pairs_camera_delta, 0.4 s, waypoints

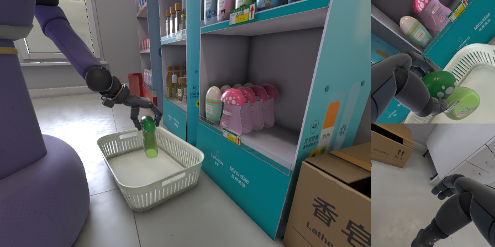R -162 23 -179, 1 94 35, 95 10 -30, 83, tips 17 -11 104, 26 92 107, 7 92 107. L -129 3 624, 15 87 47, -92 30 -27, 40, tips 16 -12 106, 26 -68 106, 7 -68 106. Camera 429, -1 -94 -35

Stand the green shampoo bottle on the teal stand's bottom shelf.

R: position x=+0 y=+0 z=+0 rotation rx=+0.0 ry=+0.0 rz=-0.1 | L: position x=+32 y=-75 z=-58 rotation rx=+0.4 ry=+0.8 rz=-0.6 grip=-15 thumb thumb_x=+4 thumb_y=-31 thumb_z=-8 index index_x=+0 index_y=+21 index_z=-7 middle middle_x=+0 middle_y=+11 middle_z=-3
